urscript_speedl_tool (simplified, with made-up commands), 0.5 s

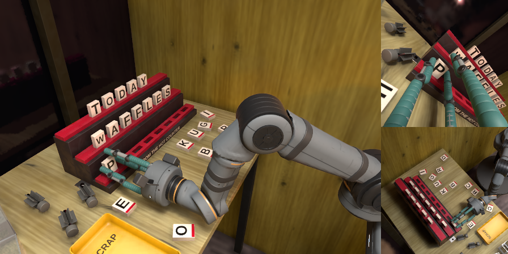R -215 494 576, -87 -1 49, 0 -100 -1, 43. Base. Camera 571, 0 55 83, 100 0 0

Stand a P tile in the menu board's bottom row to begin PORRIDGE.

speedl(in_tool([-0.001, -0.003, -0.004, 0.00, 0.00, 0.01]), a=5)
rq_move(157)
set_base([0.000, 0.000, 0.000])
